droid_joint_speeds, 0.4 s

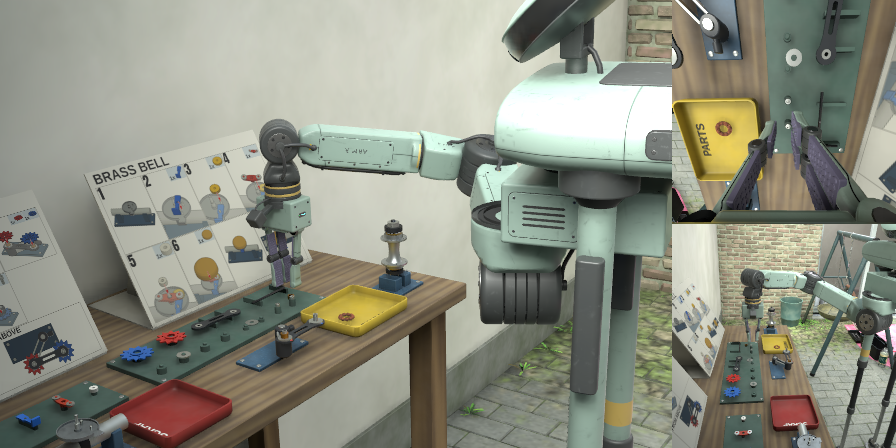R joints 72 102 -79 100 -76 99 -46, 689 -174 72, -1 0 -100, 97 -24 -1, 19. Torso joints 618. Camera -90 1233 675, 41 -86 -30, -91 -42 -4

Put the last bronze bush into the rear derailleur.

[0.00, -0.06, -0.09, -0.21, -0.11, -0.04, -0.16, 0.84, 0.000]
